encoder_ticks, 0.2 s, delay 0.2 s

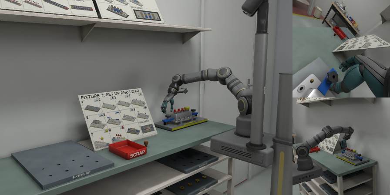R joints 29 54 54 67 -4 69 -81, 550 114 109, 0 0 -100, -2 100 0, 46, tips 12 10 105, 18 69 106, 3 69 106. Torso joints 536. Base. Camera -619 1313 463, 75 -65 -16, -66 -75 -1
2373,2657,2663,2812,1998,2829,1124,46,12,10,105,18,69,106,3,69,106,536,0,0,2048

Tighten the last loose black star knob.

2368,2684,2650,2830,1990,2795,1106,47,13,10,105,18,69,106,3,70,106,536,0,0,2048
